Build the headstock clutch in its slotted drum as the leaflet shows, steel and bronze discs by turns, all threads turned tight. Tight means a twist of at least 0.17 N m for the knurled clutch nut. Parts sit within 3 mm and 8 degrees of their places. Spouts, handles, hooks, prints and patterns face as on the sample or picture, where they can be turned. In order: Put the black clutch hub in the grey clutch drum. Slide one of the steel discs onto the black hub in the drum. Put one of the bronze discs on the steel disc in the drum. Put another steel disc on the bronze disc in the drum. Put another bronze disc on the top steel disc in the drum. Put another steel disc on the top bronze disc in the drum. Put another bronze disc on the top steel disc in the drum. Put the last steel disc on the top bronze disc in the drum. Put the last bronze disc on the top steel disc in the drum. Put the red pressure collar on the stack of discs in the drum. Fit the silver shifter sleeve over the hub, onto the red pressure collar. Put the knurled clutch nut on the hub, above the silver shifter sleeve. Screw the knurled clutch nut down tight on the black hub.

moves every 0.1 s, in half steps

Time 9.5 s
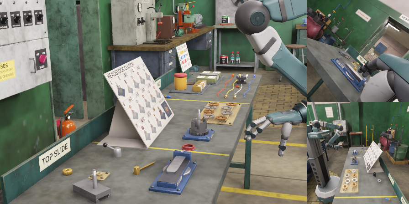C514 R581608544453588492412453495096t515488623i521606624m504606625e568512547

hold
Rm500498500
Ri498500500m500481499
Ri496500500m500456485
Ri495500500m501445462
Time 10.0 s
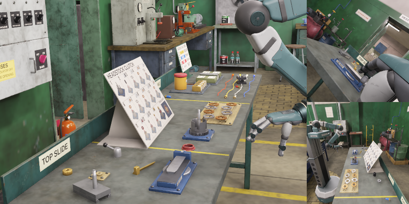C514 R581608544453588492412453495086t515488623i518605624m504573618e568512547

Rm502458456
Ri498500500m502481468
Rm501495486
Rm501499493
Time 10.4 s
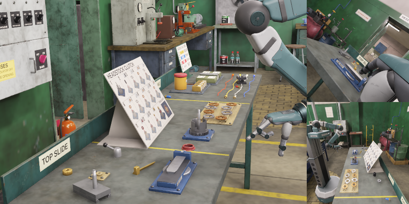C514 R581608544453588492412453495071t515488623i516605624m506543578e568512547

Rt500501500i499499500m500500495
R489492494502498498500t500511501i499489501m500500497
R468478484501494494500t500514501
R447464472501492487500t500515501i500486501
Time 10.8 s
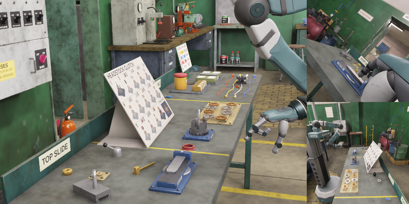C514 R578606542455589491411455493058t515497624i515596625m506543574e567506545

R431452461505488483500t500513500i500487500
R424446457505488483500t500513500i500487500
R421444455505488483500t500513500i500489500
R421442455505490483500t500501500i500499500
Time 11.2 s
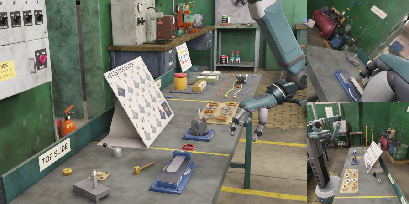C514 R560594532469595491407468483032t515514624i515580625m506543574e569475539

R421442455507490482500t500511499i501489499m500500498
R421444455507492482500t500502500i500495500m500500499
R421446455506492480500t500503500i500495500m500500501
R421446453506492480500t500503500i500496500m500500501
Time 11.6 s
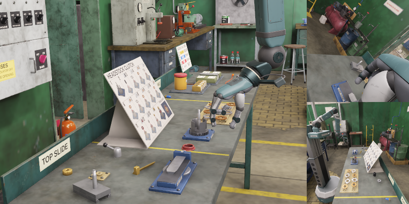C514 R543582522483598494405482476026t515518624i515574625m506543574e580449537

R421444453507494482500t501519496i502481496m500500498
R421446455507494482500t500501500i500499500m500501500
R424448457507494482500t500497501i500506501m500500501
R435456464505496487500i499511502
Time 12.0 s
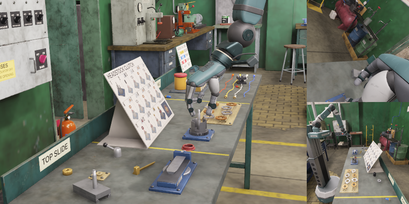C514 R526570513496600498404496471021t515522624i516571625m506544574e588439536

R454466473504496489500
R472480481
R488492492
R500500500500500500500
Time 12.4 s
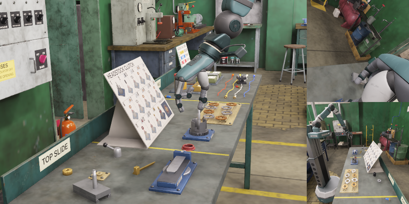C514 R521566510500600500405500469024t515520625i515574625m506543575e589437536

R502500502
R500500500
B500500498
B500500492
B500500484
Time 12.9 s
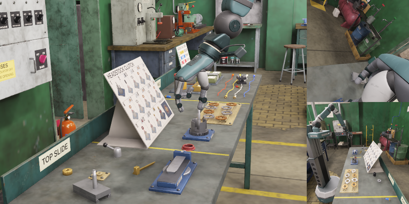C514 R521566511500600500405500470024t515520625i515574625m506543575e589438536

B500500476
R500500502 B500500469
R500500502 B500500462
B500500456
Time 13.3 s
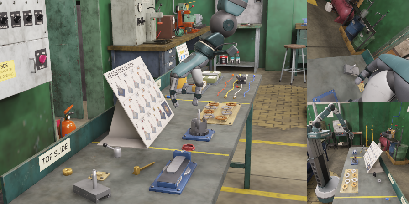C514 R518566524500600500402500479024t515520625i515574625m506543575e588438543

R500498502 B500500449
B500500443
R500500502 B500500438
B500500433
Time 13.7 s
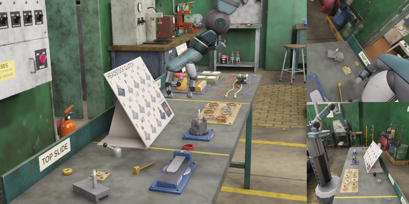C514 R516566550500600500400500496024t515520625i515574625m506543575e589437556

R500500502 B500500428
B500500425
B500500422
B500500420
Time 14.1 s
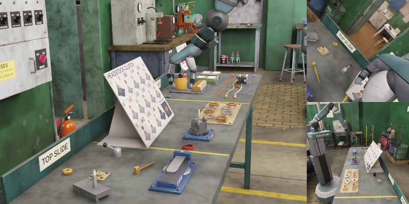C514 R521566583500600500402500519024t515520625i515574625m506543575e593437573

B500500418
B500500418
B500500417
B500500418
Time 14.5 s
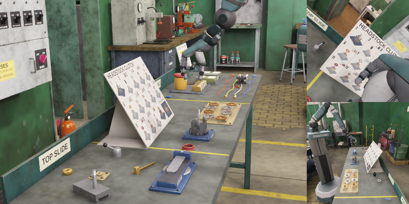C514 R534566618500600500410500543024t515520625i515574625m506543575e601437590

B500500419
B500500421
B500500424
B500500428
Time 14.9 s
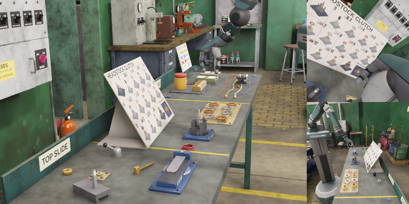C514 R555566647500600500423500563024t515520625i515574625m506543575e613437604

B500500433
B500500437
B500500442
B500500448
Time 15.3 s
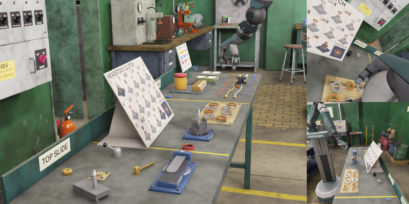C514 R576566667500600500436500577024t515520625i515574625m506543575e625437613

R500500500 B500500454
B500500461
B500500469
R500500498 B500500476
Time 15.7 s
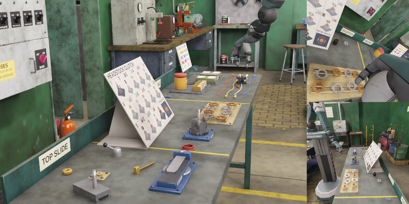C514 R591566677500600500446500584024t515520625i515574625m506543575e633438617

B500500483
R498498498 B500500491
B502500499
R500500500 B510500510
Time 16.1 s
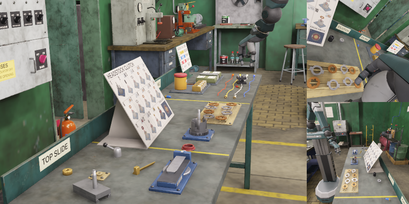C514 R595566679500600500449500586024t515520625i515574625m506543575e636437618

B522500522
B535501534
R501502506 B545502543
B553502550
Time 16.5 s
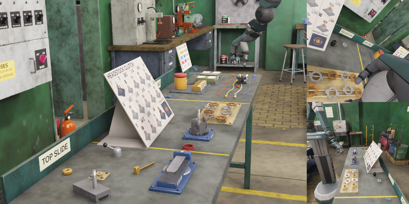C514 R587566685500600500441500581024t515520625i515574625m506543575e633437629

B559503554
R498500500 B562503559
B563503559
B562503558
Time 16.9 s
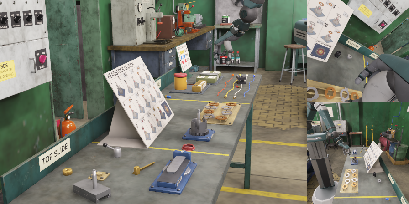C514 R570566696500600500428500569024t515520625i515574625m506543575e625437648

R500500498 B558503555
B551503548
B542502539
B531501528
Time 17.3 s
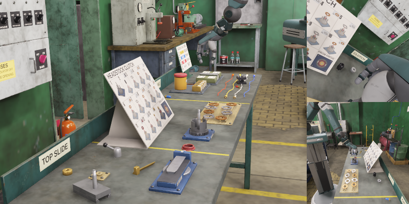C514 R554567702500600500418500558024t515520625i515574625m506543575e616437663

R502498498 B520501517
R504498497 B509501508
hold
R502498498
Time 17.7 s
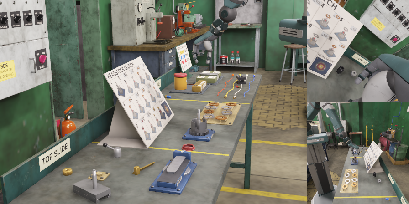C514 R551566704500600500417500555024t515520625i515574625m506543575e614437667

hold
hold
R479504515498504500500 B500500500
R456506525495508503500
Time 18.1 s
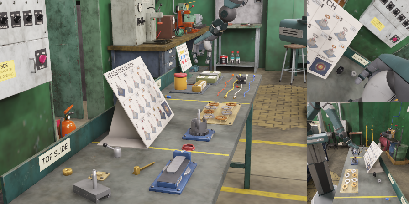C514 R549566705500600499417500556024t515520625i515574625m506543575e613438667

R437510533493510506500
R425512542493512506500
R422512547491514506500
R422512547491514508500
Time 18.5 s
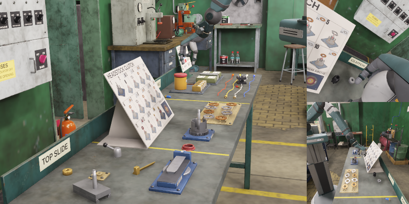C514 R534569713496600493423501563024t515520625i515574625m506543575e607448671

R421512545494514509500
R421512545494514509500
R421512545493514507500
R425510544493512507500
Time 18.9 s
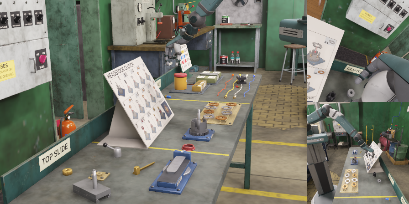C514 R518571722490599489429501570024t515520625i515574625m506543575e601463675

R440508537495510507500
R457508527497508507500
R477504515
hold
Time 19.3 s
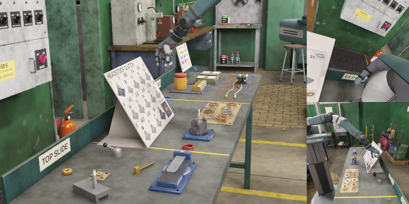C514 R506573729485598486434501575024t515520625i515574625m506543575e598475676

hold
hold
hold
R500500500
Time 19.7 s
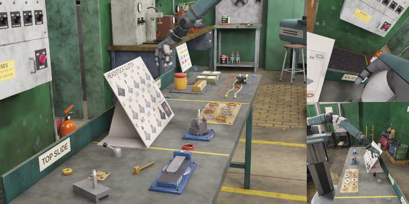C514 R505573729485598486434500575024t515520625i515574625m506543575e598475676

R500506500e500506500
R500518500e500518498
R500530500e500530500
R500540500e500538500
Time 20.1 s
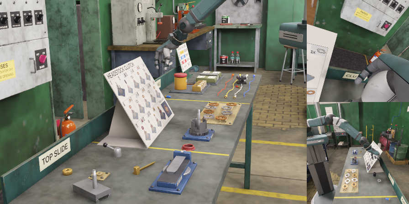C514 R505578729485598486433500575024t515520625i515574625m506543575e598479677

R500546500e500542500
R502540500e500538500
R502536500e500536500
R502538500e500538500
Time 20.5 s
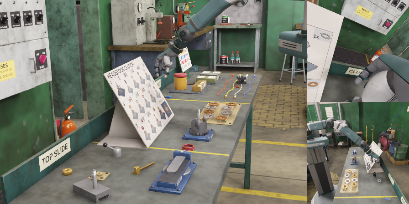C514 R506587729485598486433500575024t515520625i515574625m506543575e598488677

R500540500e500540500
R500536500e500538500
R500540500e500540500
R500536500e500536500
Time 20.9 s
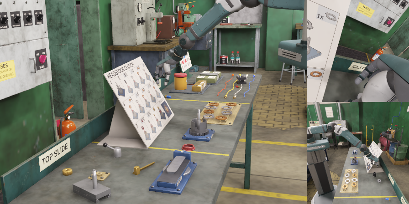C514 R505595729485598486433500575024t515520625i515574625m506543575e598497677

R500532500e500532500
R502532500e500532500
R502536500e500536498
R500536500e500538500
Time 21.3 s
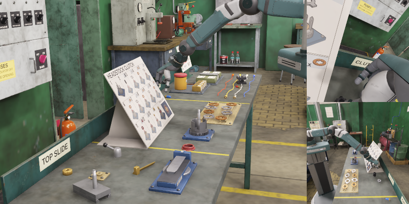C514 R506604729485598486433500575024t515520625i515574625m506543575e598504677

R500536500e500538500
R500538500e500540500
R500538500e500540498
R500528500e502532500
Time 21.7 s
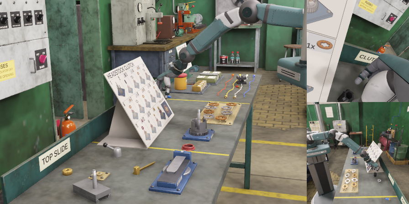C514 R505612729485598486433500575024t515520625i515574625m506543575e598513677

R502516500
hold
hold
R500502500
